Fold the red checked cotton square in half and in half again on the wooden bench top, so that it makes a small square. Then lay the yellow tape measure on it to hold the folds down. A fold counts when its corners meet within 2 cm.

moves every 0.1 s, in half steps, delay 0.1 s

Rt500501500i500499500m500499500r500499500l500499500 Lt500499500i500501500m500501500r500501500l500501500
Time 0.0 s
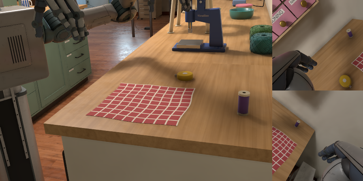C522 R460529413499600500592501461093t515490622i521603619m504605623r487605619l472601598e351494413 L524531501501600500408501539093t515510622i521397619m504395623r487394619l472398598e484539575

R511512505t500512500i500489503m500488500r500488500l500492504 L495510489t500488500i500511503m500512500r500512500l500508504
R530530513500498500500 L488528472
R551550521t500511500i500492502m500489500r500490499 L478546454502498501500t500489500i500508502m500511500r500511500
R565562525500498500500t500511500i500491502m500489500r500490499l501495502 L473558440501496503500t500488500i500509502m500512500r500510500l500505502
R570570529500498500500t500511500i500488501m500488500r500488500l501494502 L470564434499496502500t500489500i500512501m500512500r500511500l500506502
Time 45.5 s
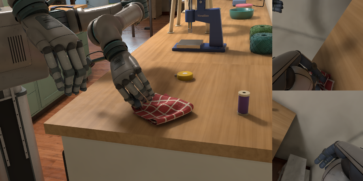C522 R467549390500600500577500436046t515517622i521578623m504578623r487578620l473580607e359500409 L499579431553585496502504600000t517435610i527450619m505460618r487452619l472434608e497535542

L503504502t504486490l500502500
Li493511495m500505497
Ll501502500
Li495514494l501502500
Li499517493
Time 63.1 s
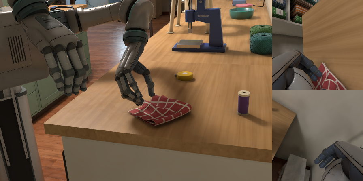C522 R466549390500600500577500436046t515517622i521578623m504578623r487578620l473580607e359500409 L502577434551582473579467551028t515474622i521431623m504431623r488430619l473429608e497534541

L504518501497502505500
L503514502
L502510501498500503500t500505500i500494500m500494500r500495500l500495500
L503508502498498503500t500517500i500480500m500484500r500483500l500484497
L505506503498498506500t500521500i501471498m500483500r500481500
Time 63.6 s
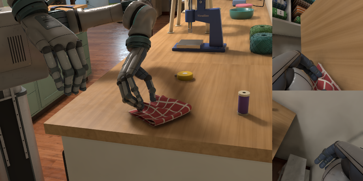C522 R466548390500600500577500436046t515517622i521578623m504578623r487578620l473580607e359500409 L502580434548583471581471552031t515476622i520432623m504428623r488428619l472426608e497536542

L508506503498500506500i501469497m500484499r500485500l501490497
L508510503498500506500i502473495l500493498
L505510503498498506500i503480495
L505510503498498506500i504487496
L505508503i504495498
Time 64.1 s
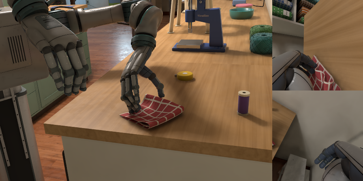C522 R466549390500600500577500436046t515517622i521578623m504578623r487578620l473580607e359500409 L504580435543584468581478554076t515495622i519399619m504409623r488410620l472409604e497537545

L505506503500500500500i504502501
L505506503i504508503
L507504505i503514504
L508504506i503517504e501508498
L508504506503500495500i502517503
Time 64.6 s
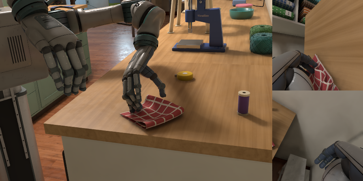C522 R466548390500600500577500436046t515517622i521578623m504578623r487578620l473580607e359500409 L505580436542585467582480554074t515496622i521404621m504409623r488410620l472409604e497537546

Li501515502
L506504502506500495500i501513501
L508504503i501509501
L507504505503500495500
L505504503i500502500
